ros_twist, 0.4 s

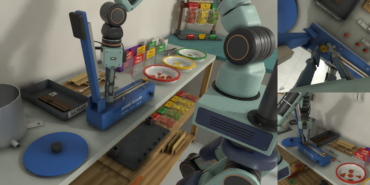R 411 182 887, 0 6 -100, 75 -66 -4, 24. Base. Camera -65 735 1307, 47 -74 -49, -82 -57 7

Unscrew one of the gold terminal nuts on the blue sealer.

twist: {linear: {x: -0.001, y: 0.000, z: 0.000}, angular: {x: 0.00, y: 0.03, z: -0.61}}
gripper: {position: 0.034}
cmd_vel: {linear: {x: 0.000, y: 0.000}, angular: {z: 0.000}}
